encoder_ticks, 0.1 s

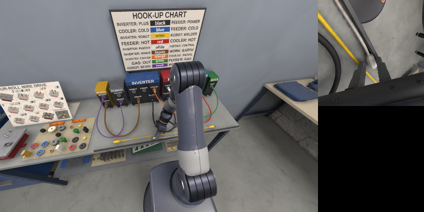R joints -3 46 105 31 54 -100, 358 109 26, -35 40 -85, -90 10 42, 26. Torso joints 574. Base. Head -8 48. Camera 19 143 718, 66 -9 -74, -14 -99 0
2013,2569,3248,2400,2662,907,26,574,0,0,2048,1957,2594

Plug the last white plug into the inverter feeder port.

2014,2569,3244,2398,2659,906,26,574,0,0,2048,1957,2594
